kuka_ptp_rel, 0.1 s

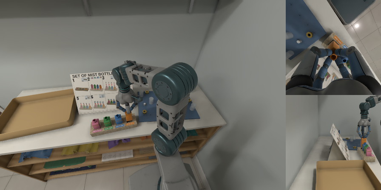R joints 0 -32 -1 118 0 63 -62, 483 161 158, -1 0 -100, -7 100 0, 20, tips 0 -19 158, 20 0 158, 0 19 158, -19 0 158. Torso joints 544. Base. Camera 21 149 719, 71 -13 -70, -18 -98 0

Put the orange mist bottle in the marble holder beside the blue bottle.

PTP_REL {A1 0.04, A2 0.01, A3 0.31, A4 0.23, A5 0.00, A6 -0.54, A7 -0.04}
GRIP(4.8)
